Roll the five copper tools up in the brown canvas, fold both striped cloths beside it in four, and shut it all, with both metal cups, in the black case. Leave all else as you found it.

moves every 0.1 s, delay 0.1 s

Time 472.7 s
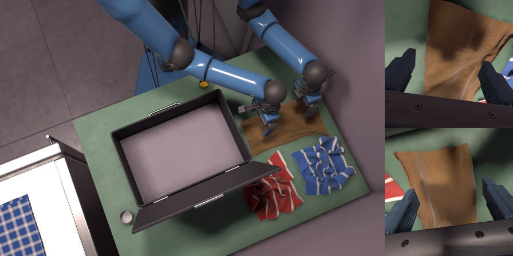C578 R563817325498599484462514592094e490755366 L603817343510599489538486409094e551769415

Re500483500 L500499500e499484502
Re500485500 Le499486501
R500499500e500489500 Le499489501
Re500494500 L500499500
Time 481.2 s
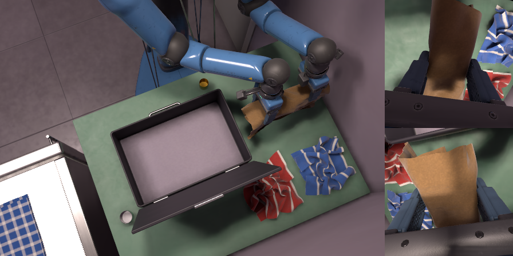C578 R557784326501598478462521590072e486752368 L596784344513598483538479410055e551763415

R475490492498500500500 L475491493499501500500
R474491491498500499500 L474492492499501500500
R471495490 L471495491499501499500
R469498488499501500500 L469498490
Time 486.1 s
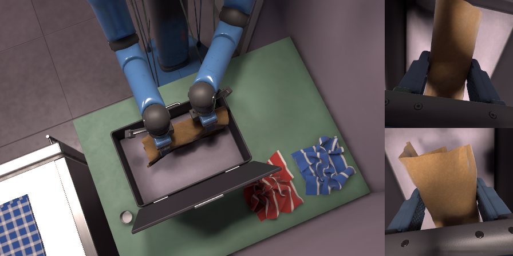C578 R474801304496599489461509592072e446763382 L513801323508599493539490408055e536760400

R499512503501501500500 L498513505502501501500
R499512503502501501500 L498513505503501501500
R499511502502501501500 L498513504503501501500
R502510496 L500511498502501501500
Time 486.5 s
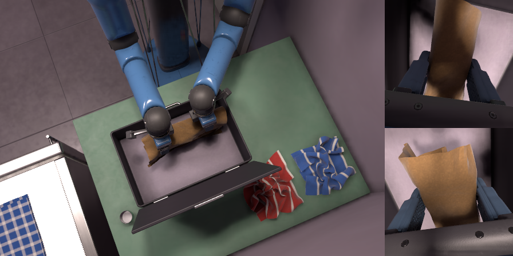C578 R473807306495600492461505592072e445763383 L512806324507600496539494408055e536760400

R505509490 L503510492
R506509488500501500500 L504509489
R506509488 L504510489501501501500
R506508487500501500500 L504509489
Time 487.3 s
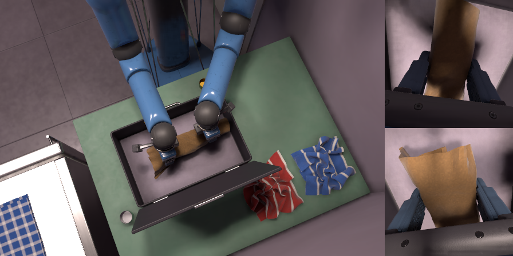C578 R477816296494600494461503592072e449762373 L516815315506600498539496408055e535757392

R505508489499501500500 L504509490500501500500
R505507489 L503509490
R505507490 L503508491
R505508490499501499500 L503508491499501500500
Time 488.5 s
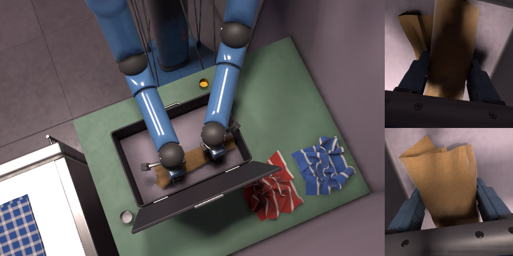C578 R483827282495600492461506592072e455759360 L522827301507600496539494408055e535751379

R505505490498501500500 L503506491
R503502494 L502503495
hold
hold
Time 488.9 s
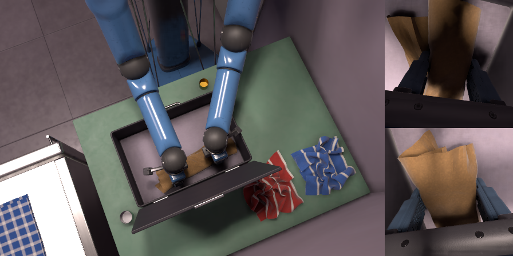C578 R484829279495599490461507592072e456759358 L523829298508600495539493408055e535749377

R500499500500501499500
R500499500
hold
hold
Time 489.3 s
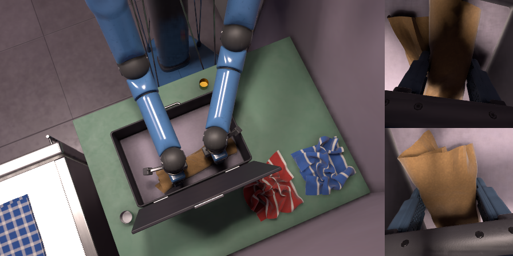C578 R484829280496599491461507592072e456759358 L523829298508600495539493408055e535749377

R500500500500502500500 L500501499501503500500
R500501500500504500500 L500501498501504500500
R501501500500504500500 L500501497500504501500
R501501500500504500500 L501502497501504501500
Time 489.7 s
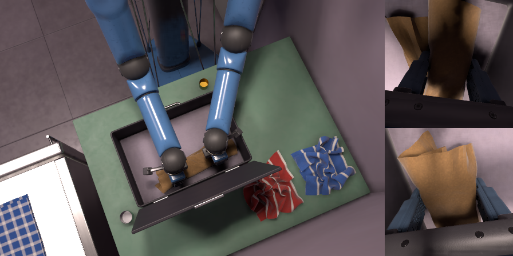C578 R484830280495600491464506593072e456758357 L524829297507600495536493407055e535748375

hold
hold
hold
hold
R500500500 L499501501
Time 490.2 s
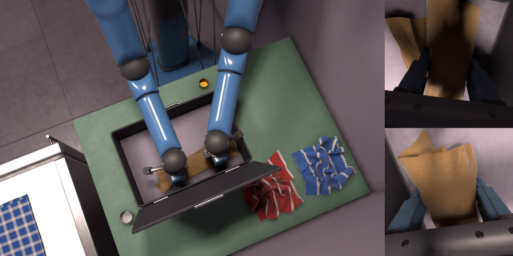C578 R484830280495600491465506593072e456758357 L524830296507600496535494406055e535748374

R500502500 L499502501
R501502500 L499502501500501500500
R501502500 L499502501
L499502501
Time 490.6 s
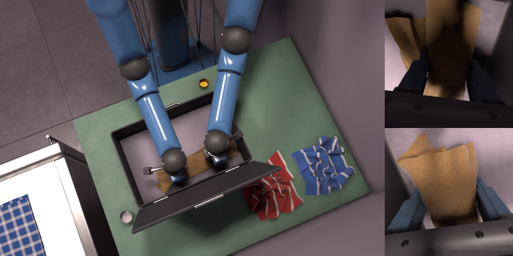C578 R484831280495600492465506593072e456758357 L524830296508600495535493406055e535747374

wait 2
R500502500499501500490 L499501501501501501490
R500501501 L498501502
R500500502499501499513 L498500502501501500515
R500500502 L498499503
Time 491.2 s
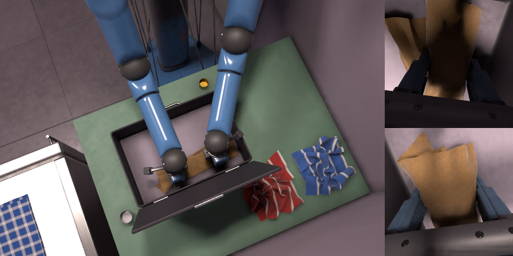C578 R484831280495599491465506593072e456758357 L524830296507600495535493406055e535747374

R499497503 L498497503500501501516
R499488503500501500500 L498488503
R500477502 L499477503501501500517
R500474502 L499473502
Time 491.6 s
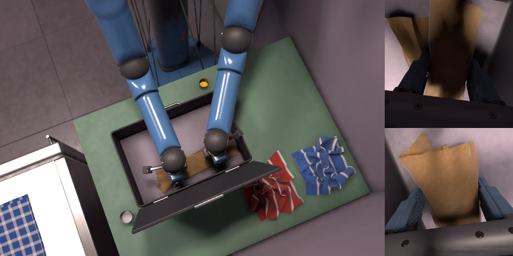C578 R484827280495599491465507594085e455759359 L523827297507600495534493406055e535749376

R499473503500500500488 L500473502500500500508
R500469508497500499500 L501470507497500499500
R500465513494499498477 L502465514494499498485
R500462517493498497500 L503462519493498497500
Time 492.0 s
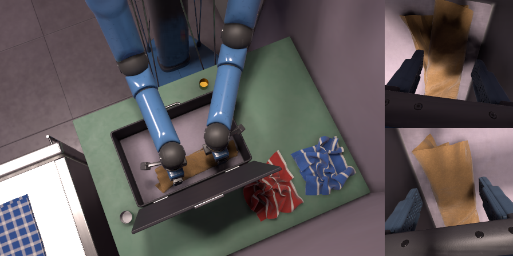C578 R484814283497599488465510593085e453761365 L524813299508599492534490407072e536754384

R501461518493498497469 L503462520493498497478
R501462517493498497500 L503463518493498497500
R500466515494498498500 L504466515493498497500
R500480509496499499500 L502480509
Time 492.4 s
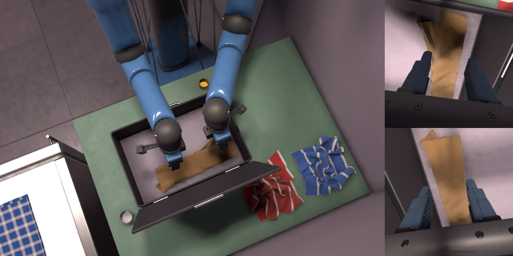C578 R484797290502597476463523590050e450763374 L525796308513597481536478409050e537758395

L500494503
R500500499 L500500499
R500500499
hold
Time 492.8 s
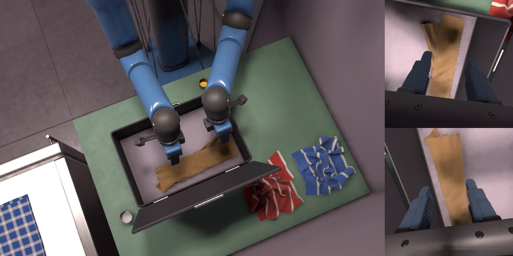C578 R484793291502597474463525590050e450763374 L525793309514597480537476410050e537758395

hold
R520494508501500497497 L519493507500499499497
R539488514502501494500 L539487514500499498500
R546485516503501494500 L547486517501499497500
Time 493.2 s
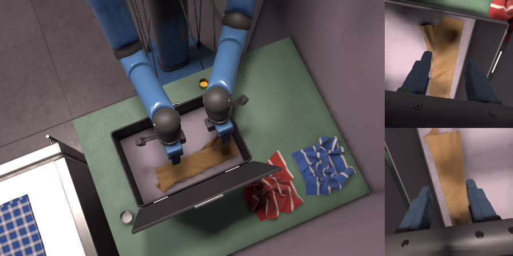C578 R490792293505597475464525590050e451762373 L531791311515597480537476410050e540759398

R547485516503501494500 L547487516502499497500
R546486516503501493495 L546487515502499497496
R544486516503501493493 L545486515501499497493
R544485516503501493500 L544485516501500496500
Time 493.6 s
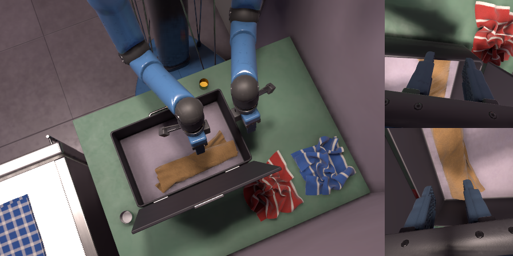C578 R510785301514597479468525592040e457761369 L552785318518597482537476410040e545761402

R545486514502501493500 L544486515501500496500
R546491508503502493500 L544490509502499497500
R548496502504503494497 L543493502502499497500
R549498498503503494500 L542495498503499496500
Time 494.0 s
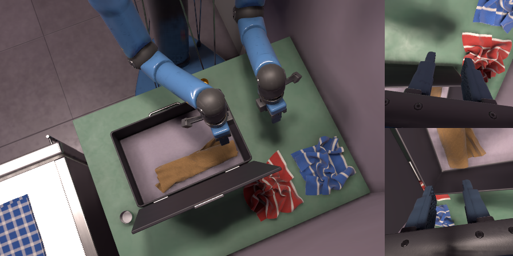C578 R531780305523596482473524593037e467758364 L571780323523596483537476410040e548761402

R549498497503503494500 L542495498503499496497
R547498497504503494500 L542494499502499496500
R547497498503504493497 L542494499502499496500
R548497499503504493500 L541494500502499497500
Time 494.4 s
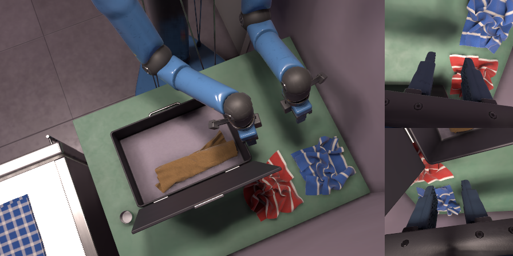C578 R552780304530594486480520596034e478753358 L590778322528595488537478410039e554759397

R548497498503503494500 L541494500501499497500
R548498497503503494500 L542494499502499496500
R548498497503504494500 L542494499502499496500
R548497497503504493500 L541494499502499496500
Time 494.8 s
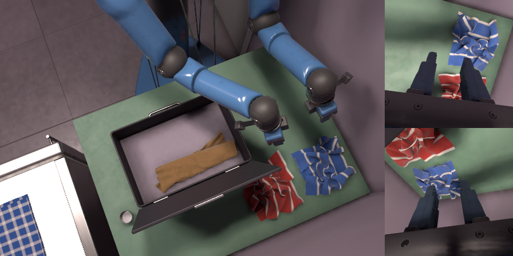C578 R574779304537592489487517598034e490745353 L609775322532594491537479410037e561756391

R544497498503503494497 L538494499502499497500
R526498499502502496500 L523496500
R508499499 L507498500500500499500
hold
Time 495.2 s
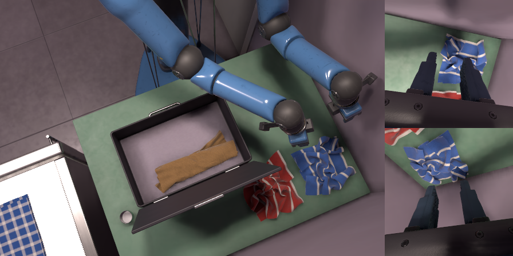C578 R589778303543590491492514599034e497738351 L622774322535593493537480409037e565753388

R498499500
hold
hold
hold
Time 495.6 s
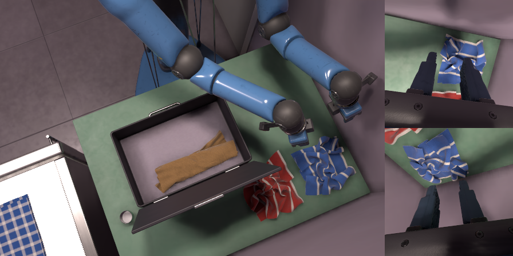C578 R589778303544590491492514599031e497739351 L621773322536593493537479409037e565753388

hold
hold
R499501500 L499501501
R499505500e500505500 L499505501e499505501
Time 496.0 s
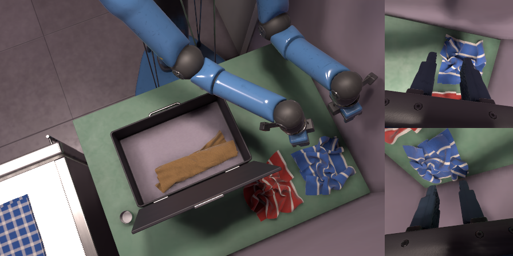C578 R589778303544590491492514599031e497739351 L622774322536593493537479409037e565754388

R500511500e500512500 L500512500e500512500
R500518500e500518500 L501518500e500518500
R501522500e500520500 L501522500e499520501
R500525500e500520501 L500525500e499521502
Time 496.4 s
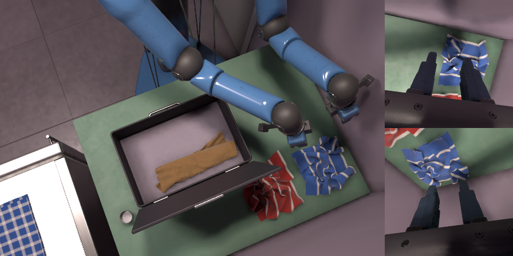C578 R589785303544590491492514599031e497746351 L622780322536593493537479409037e565761389

R500522500e500520500 L499522500e499520501
R499519500e500520500 L499519500e500520500
R500518500e500520500 L500518500e500520500
R500520500e500520500 L500519500e500520500
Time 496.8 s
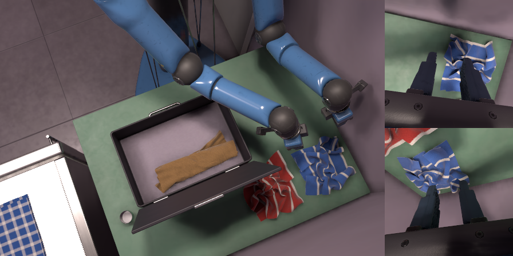C578 R589795303544590491492514599031e497755351 L622790322536593493537479410037e565770389

R500520500e500520500 L500520500e500520500
R500520500e500520501 L500520500e500520500
R500519501e500520501 L500519500e500520500
R500518501e500520500 L500518501e500520500
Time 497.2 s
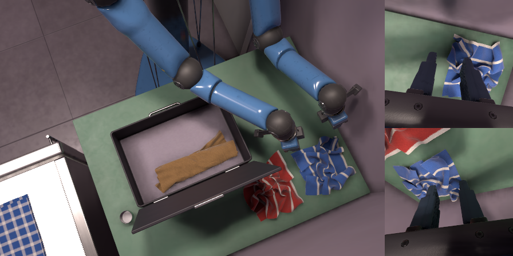C578 R589804303544590491492514599031e497763351 L622799322536593493537479409037e565779389

R500519500e500520500 L500519501e500520500
R500520500e500520500 L500520500e500520500
R500520500e500520500 L500520500e500520500
R499518500e500520500 L500518500e500520500
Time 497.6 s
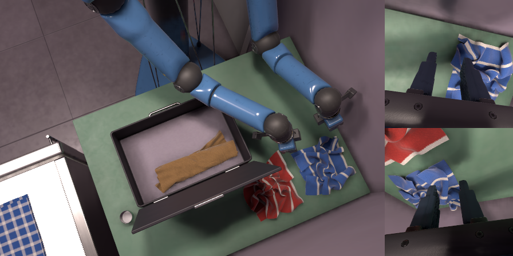C578 R589813303544590491492514599031e497772351 L622808322536593493537479409037e565788389

R499514500e500520500 L500514500e501519498
R500508500e501514500 L500508500e501513498
hold
hold
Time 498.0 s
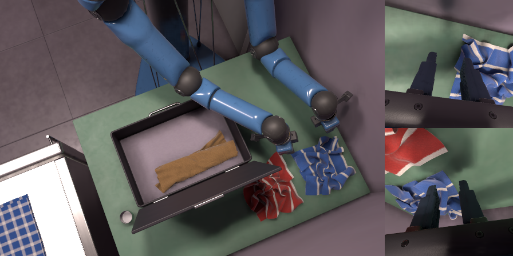C578 R589818303544590491492514599031e497778351 L622813322536593493537479409037e565793388

hold
hold
L499500500
R502502500
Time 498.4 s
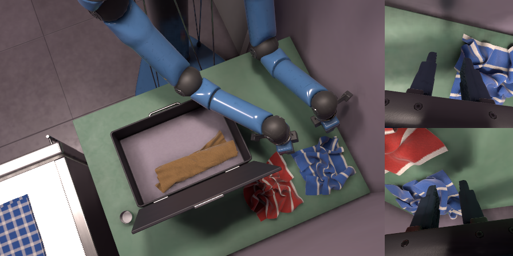C578 R589818303544590491492514599031e497778351 L622813322536593493537479409037e565793388

R506507500502500500500
R510511501504500501503
R512512500504500501500
R513512500504500501500
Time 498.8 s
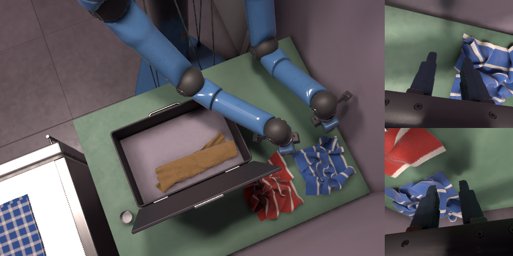C578 R592821303543590494492510599031e501774349 L622813322536593493537479409037e565793388

R512512500504500500500
R510511500503500500500
R506510501
R503509501
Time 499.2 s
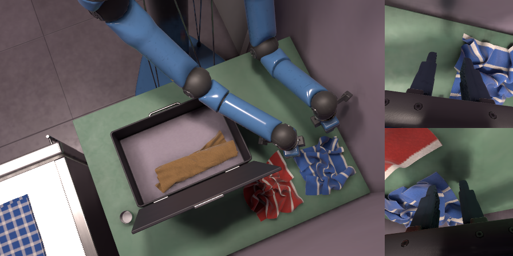C578 R597827303542591499492505600031e506767346 L622813322536593493537479409037e565793388

R501510500
R501509498
R503505493
R505501489
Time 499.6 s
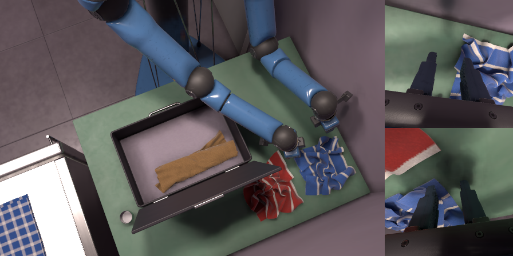C578 R598831302542591499492505600034e507764344 L622813322536593493537479409037e565793388

R505500488
R504500490
R502502495
R500504499
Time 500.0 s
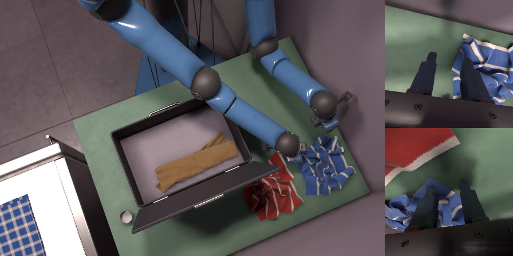C578 R600831297542591499492505600034e512754340 L622813322536593493537479409037e565793388

hold
hold
hold
R496503507501499501500
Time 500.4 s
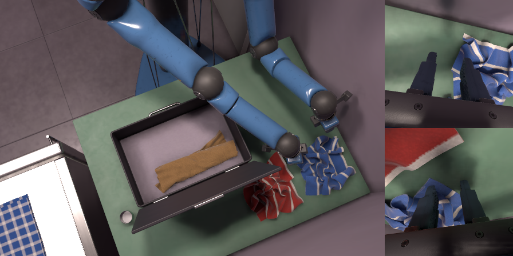C578 R600832297542591499492505600035e513752340 L622813322536593493537479410037e565793388

R492503514
R490503518501498502500
R488503520501497503500
R489503520501497502500
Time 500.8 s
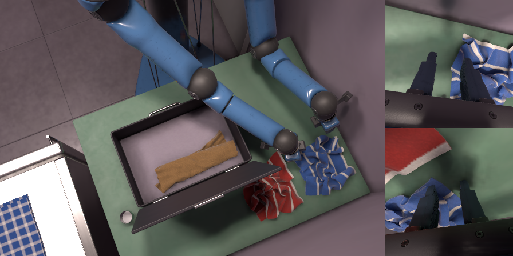C578 R598832302541591501490504599034e507766345 L622813322536593493537479409037e565793388

R489503519502498502500
R490502518502498502500
R490502518501497502500
R490502518501497502500
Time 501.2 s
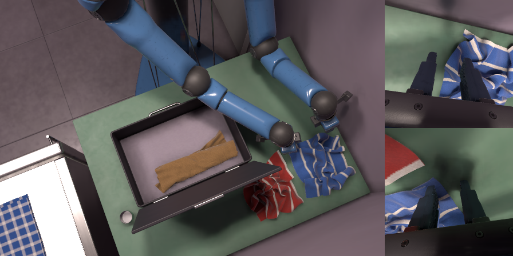C578 R594832310539592503486502599035e502773350 L622813322536593493537479409037e565793388

R490502518
R491502517502498501500
R491502516502497502500
R494502510
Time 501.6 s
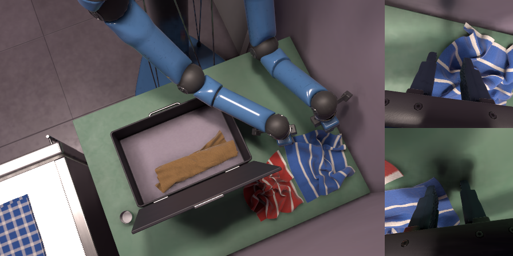C578 R590832317538593506483501598035e498778354 L622813322536593493537479409037e565793388

R497502504
hold
hold
R499494501
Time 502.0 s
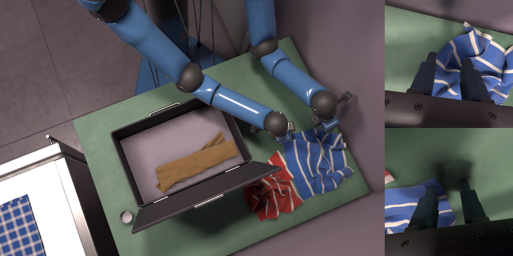C578 R589832318537593506482500598035e498779354 L622813322536593493537479409037e565793388

R499488501500500501500
R501490496498497503500
R501497491497494506497
R501501489496492507500
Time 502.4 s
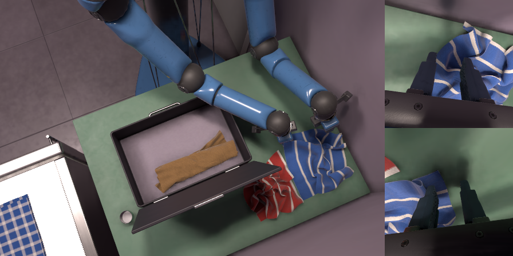C578 R589829317532595506477502597034e501776353 L622813322536593493537479409037e565793388

R501502489496492506500
R501504493498496504500
R500507497
R499508500
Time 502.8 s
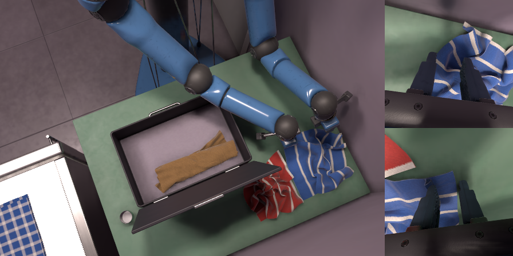C578 R590831313525597505470503595031e505770350 L622813322536593493537479409037e565793388

R500508500499500500497
R500507500
R501503499500500500497
R500503499501500500500
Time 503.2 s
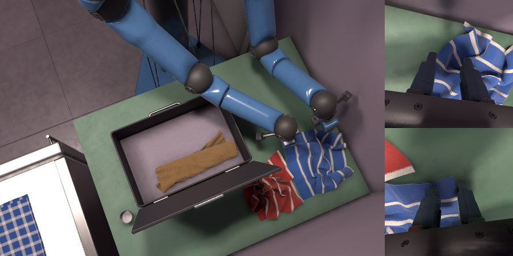C578 R590832313525597503470505595025e506770350 L622813322536593493537479410037e565793388

R500503499501500500496
R500503498
R500503499501500500497
R500503499
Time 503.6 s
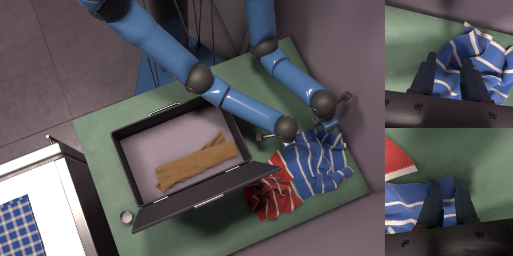C578 R590832312526597504470504595019e506769349 L622813322536593493537479410037e565793388

R500503499501500501497
R500503498
R500503499500500500497
R500503499
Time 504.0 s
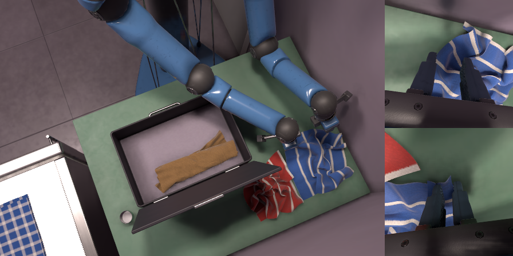C578 R590832311525597504470504595014e507768349 L622813322536593493537479410037e565793388

R499504499501500500493
R500504497501500500493
R500503496
R500503497500500500495
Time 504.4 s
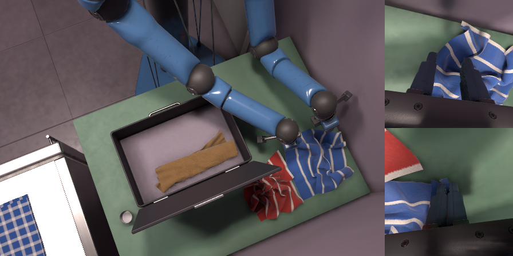C578 R591832310526597504470504595005e507767348 L622813322536593493537479410037e565793388

hold
hold
hold
R497497503499500501500
R495490505498500502500
